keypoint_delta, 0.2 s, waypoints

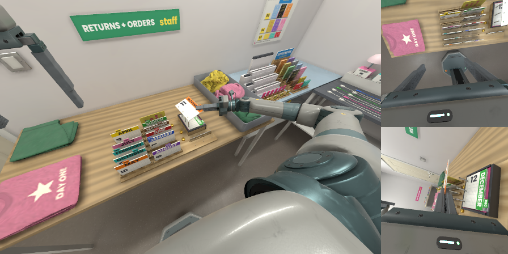R 44 480 566, -98 18 8, 19 96 21, 2. L -326 183 210, 0 100 0, 89 0 46, 128. Base. Camera 1463, 0 75 66, 100 0 0

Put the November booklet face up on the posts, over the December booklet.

R509526500504497526501489519 L500500500 B500500500
